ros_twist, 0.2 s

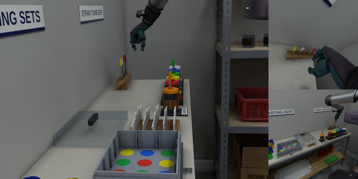R 604 -290 196, -2 -1 -100, 85 -52 -1, 16, tips 15 25 125, 15 69 125, 6 43 73, -10 41 66, -21 39 60. Base. Camera 374 1251 385, 16 -95 -25, -99 -16 -5

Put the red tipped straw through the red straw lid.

twist: {linear: {x: 0.178, y: -0.133, z: -0.010}, angular: {x: 0.01, y: -0.03, z: 0.00}}
gripper: {position: 0.016}
thumb: {thumb_x: 0.000, thumb_y: 0.000, thumb_z: 0.000}
index: {index_x: 0.000, index_y: 0.000, index_z: 0.000}
middle: {middle_x: 0.000, middle_y: 0.000, middle_z: 0.000}
ring: {ring_x: 0.000, ring_y: 0.000, ring_z: 0.000}
little: {little_x: 0.000, little_y: 0.000, little_z: 0.000}
cmd_vel: {linear: {x: 0.000, y: 0.000}, angular: {z: 0.00}}
